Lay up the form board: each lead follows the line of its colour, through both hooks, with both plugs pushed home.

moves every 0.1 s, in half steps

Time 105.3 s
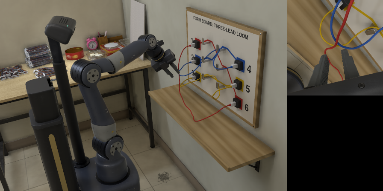C527 R524658612551582526585449493026e431616541

R504566466522478520500
R509566473522476520500
R512566481522476518500
R513556489520480516500
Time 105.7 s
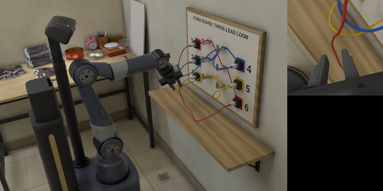C527 R525670606535582545592461500026e430616545

R513546495519484512500
R508526497511490507500
hold
hold
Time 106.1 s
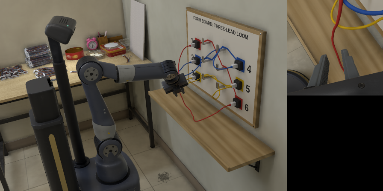C527 R527678605524579557594467506026e435615548

hold
hold
R500500500
R500500502
hold
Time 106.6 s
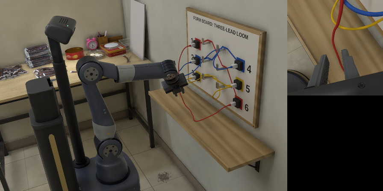C527 R527678606524579556594467506026e435615548

hold
hold
R503518508502498500500
R508534517502496500500
R510534521
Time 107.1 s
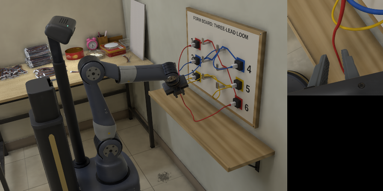C527 R528682608523579557594467507026e437615548

R508526519
R503514510
hold
R500500500
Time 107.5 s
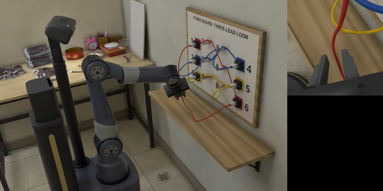C527 R529686610523579557594467507026e440615549

R500500500500500500497
R500500500500500500497
R500498498500500500477
hold
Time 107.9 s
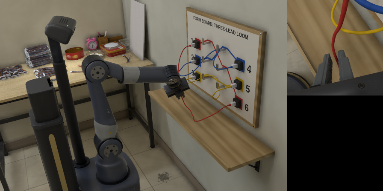C527 R529686610523579557594467507014e440615549

hold
hold
hold
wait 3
R494476495500502498500
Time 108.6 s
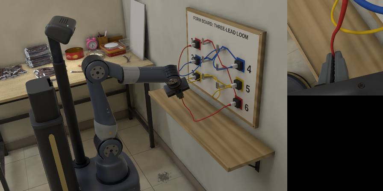C527 R529686610523579557594467507003e440615549

R487450489500502496500
R482424482499504494500
R482408480499506494500
R486402480499508492500
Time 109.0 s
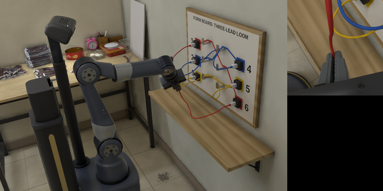C527 R526671607528578556593463504003e431616546

R494400483499510490500
R505398486497512486500
R519398492496516481500
R530402497496520477500
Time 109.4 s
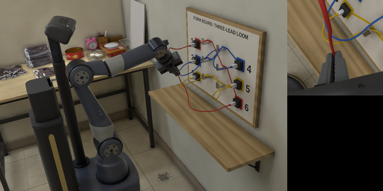C527 R526651604539576552590456498003e425617543

R540402498497522476500
R546404499497522474500
R548404501495522473500
R548406503495522473500
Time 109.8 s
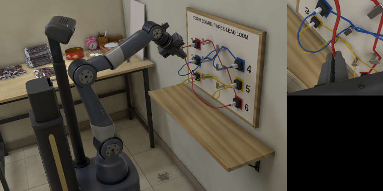C527 R535627604562567540577438484003e429616544

R548412503497522474500
R557428510497522472500
R568448519497522474500
R574472526496520477500
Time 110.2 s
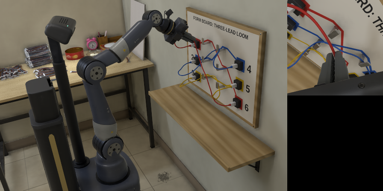C527 R548611606580555526560424475003e438615548

R571488530496516479500
R563496529497510488500
R554498524
R541504514500502498500
